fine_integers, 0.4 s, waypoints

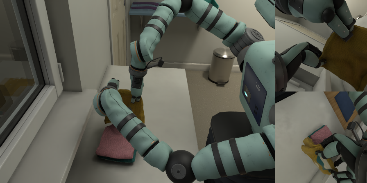R 493 -91 997, 14 -56 -82, 9 83 -55, 3, tips 14 32 104, 18 48 105, 4 48 104. L 588 -101 1001, 25 -55 -80, 9 83 -55, 4, tips 13 -33 103, 17 -50 105, 4 -49 104. Base. Camera 434 647 1542, 6 -81 -58, -100 -8 1
49277,-9138,99716,693,28562,-8666,337,1442,3236,10382,1809,4833,10489,355,4833,10432,58833,-10109,100064,190,27480,-8442,366,1289,-3311,10294,1699,-4955,10503,368,-4918,10441,0,0,0

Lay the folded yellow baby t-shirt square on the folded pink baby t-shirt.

49332,-8297,99522,690,28560,-8674,0,1440,4849,9723,1709,3665,10012,336,4433,10272,58815,-9282,100008,186,27479,-8451,0,1490,-4750,9705,1669,-3761,10017,385,-4441,10224,4,3,1
